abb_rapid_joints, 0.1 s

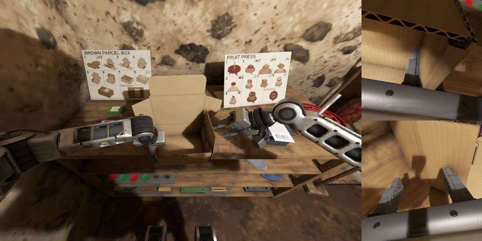R joints 32 59 -39 118 83 -59 44, 427 -156 922, 29 63 -72, -6 76 64, 66. L joints 58 37 -82 113 42 -86 80, 426 117 822, 34 3 -94, -8 100 1, 9. Torso joints 406. Base. Head 0 45. Camera 119 0 1282, 71 0 -71, 0 -100 0
T_ROB_R: MoveAbsJ [32.2,59.3,-38.6,118.1,82.9,-59.0,43.7], vmax, fine, tool0;
T_ROB_R: g_MoveTo 65.9;
T_ROB_L: MoveAbsJ [58.1,36.6,-82.0,113.2,42.3,-86.2,80.4], vmax, fine, tool0;
T_ROB_L: g_MoveTo 8.9;
Set_torso [405.9];
Set_base [0.0,0.0,0.0];
Set_head [-0.1,45.0];

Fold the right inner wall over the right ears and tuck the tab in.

T_ROB_R: MoveAbsJ [38.9,52.4,-45.0,120.5,69.8,-68.1,54.0], vmax, fine, tool0;
T_ROB_L: MoveAbsJ [57.1,36.4,-82.7,111.9,41.6,-84.6,80.1], vmax, fine, tool0;
T_ROB_L: g_MoveTo 4.4;
Set_torso [404.9];
